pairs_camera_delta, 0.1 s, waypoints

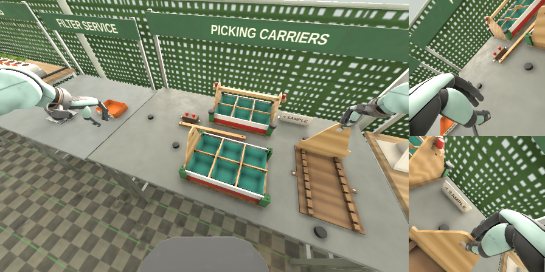R 554 -42 560, -3 72 70, 34 -65 68, 1, tips 13 33 105, 18 46 105, 3 47 105. L -361 -54 494, 0 66 75, -34 71 -62, 18, tips 13 -24 105, 18 -55 105, 3 -54 105. Base. Head 0 42. Camera 577, 0 -66 -75

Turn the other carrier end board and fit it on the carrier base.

R: position x=+0 y=-5 z=-5 grip=-1 thumb thumb_x=+3 thumb_y=+15 thumb_z=-5 index index_x=-1 index_y=-7 index_z=-3 middle middle_x=+0 middle_y=-5 middle_z=-2 | L: position x=+0 y=+0 z=+0 grip=+1 thumb thumb_x=+0 thumb_y=+1 thumb_z=+0 index index_x=+0 index_y=+0 index_z=+0 middle middle_x=+0 middle_y=+0 middle_z=+0 | base forward=+1 left=+0 turn_left=+0.0
